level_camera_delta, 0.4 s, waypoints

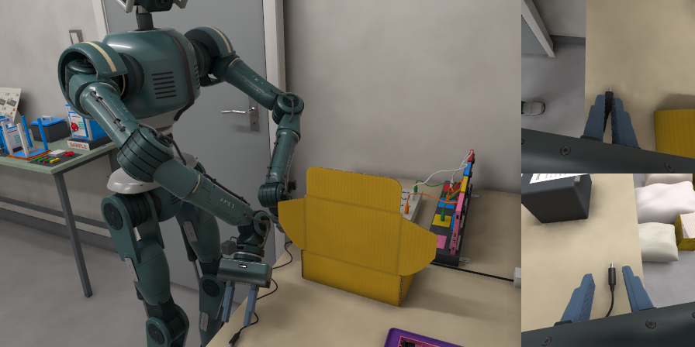R -86 628 730, -21 71 -67, -95 0 30, 38. L 87 647 1101, 40 82 42, 76 -4 -65, 10. Base. Camera 676, -2 38 93, 100 6 0

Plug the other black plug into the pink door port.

R497520491490499502488 L500500500500500500490
